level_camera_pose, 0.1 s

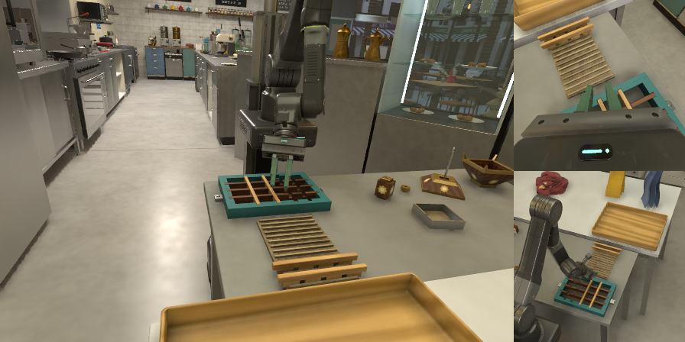R 76 325 693, -10 73 -67, -99 0 14, 23. Base. Camera 396, 2 39 92, 100 -6 0
R519581423490573433401500514023 B500500500

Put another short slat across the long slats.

R520581416479574435405500530023
